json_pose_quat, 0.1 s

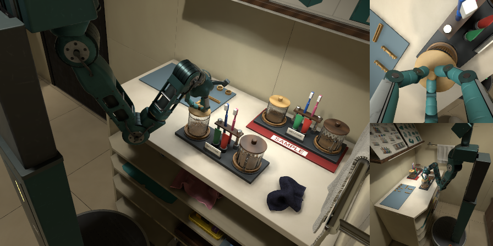R 461 -131 148, 28 7 -96, -93 -25 -29, 12, tips 0 -14 152, 13 7 152, -13 7 152. Base. Camera -263 -728 821, 57 52 -63, 72 -69 8
{"arm": {"position": [0.461, -0.131, 0.148], "rotation": [0.115, -0.785, 0.603, -0.088], "gripper": 0.012, "thumb": [0.000, -0.014, 0.152], "index": [0.013, 0.007, 0.152], "middle": [-0.013, 0.007, 0.152]}, "base": [0.000, 0.000, 0.000]}

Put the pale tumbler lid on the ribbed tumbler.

{"arm": {"position": [0.461, -0.131, 0.145], "rotation": [0.139, -0.781, 0.601, -0.100], "gripper": 0.000, "thumb": [0.000, 0.003, 0.143], "index": [-0.009, 0.000, 0.140], "middle": [0.009, 0.001, 0.140]}}
